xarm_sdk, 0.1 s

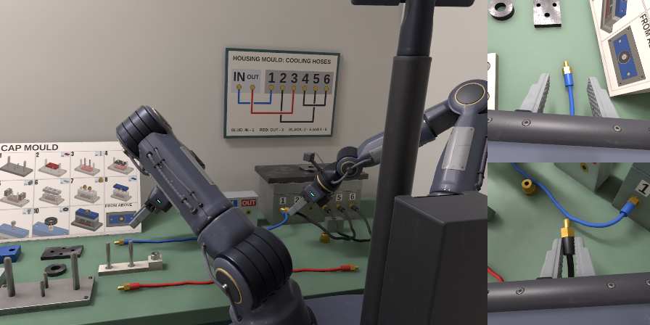R 456 -43 116, 47 46 -75, 70 -71 0, 15. L 549 405 81, 13 67 -73, 98 -20 0, 48. Base. Camera -525 389 526, 93 -26 -25, -26 -97 4
right.set_servo_cartesian([456.3, -43.2, 116.2, -179.9, -41.0, 44.4])
right.set_gripper_position(112)
left.set_servo_cartesian([549.4, 404.9, 81.3, -179.9, -42.9, 78.5])
left.set_gripper_position(375)
base.move(0.0, 0.0, 0.0)

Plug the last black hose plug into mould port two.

right.set_servo_cartesian([477.9, -66.5, 116.5, -180.5, -41.0, 35.8])
right.set_gripper_position(3)
left.set_servo_cartesian([549.5, 404.7, 81.2, -179.9, -42.9, 78.5])
base.move(-0.1, 0.0, 0.0)
